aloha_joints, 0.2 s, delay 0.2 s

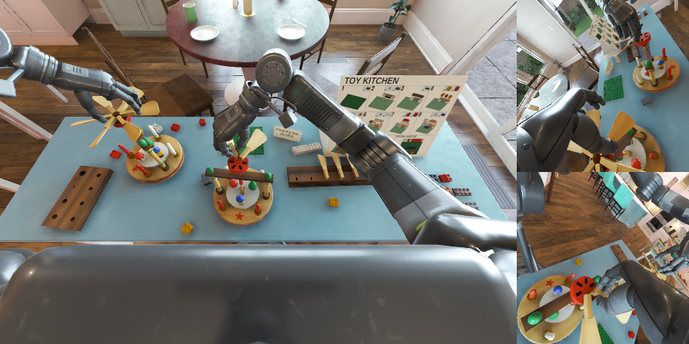R joints 56 12 -54 100 84 -88 -40, 344 69 287, 0 5 -100, -42 91 4, 7, tips 14 36 124, 23 58 125, 6 58 125, -10 43 56, -22 42 51. L joints 60 74 -50 93 111 -77 -51, 432 381 332, 1 0 -100, -43 90 0, 74, tips 15 -2 125, 24 -92 126, 6 -92 126, -10 -40 66, -21 -39 60. Torso joints 372. Base. Head 0 62. Camera 57 3 705, 47 0 -89, 0 -100 0
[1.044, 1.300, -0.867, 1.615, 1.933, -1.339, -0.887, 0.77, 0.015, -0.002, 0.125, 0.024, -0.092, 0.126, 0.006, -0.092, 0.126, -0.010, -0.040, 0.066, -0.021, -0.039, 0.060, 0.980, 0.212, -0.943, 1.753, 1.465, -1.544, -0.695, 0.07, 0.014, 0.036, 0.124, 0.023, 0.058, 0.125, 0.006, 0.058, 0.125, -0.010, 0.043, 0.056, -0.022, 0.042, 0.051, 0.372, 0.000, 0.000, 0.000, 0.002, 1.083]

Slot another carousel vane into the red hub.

[1.045, 1.300, -0.867, 1.614, 1.933, -1.340, -0.888, 0.78, 0.015, -0.002, 0.125, 0.024, -0.092, 0.126, 0.006, -0.092, 0.125, -0.010, -0.040, 0.066, -0.021, -0.039, 0.060, 0.975, 0.213, -0.946, 1.753, 1.461, -1.541, -0.697, 0.00, 0.016, 0.055, 0.117, 0.022, 0.049, 0.122, 0.005, 0.049, 0.120, -0.010, 0.042, 0.056, -0.021, 0.041, 0.052, 0.372, 0.000, 0.000, 0.000, 0.002, 1.082]
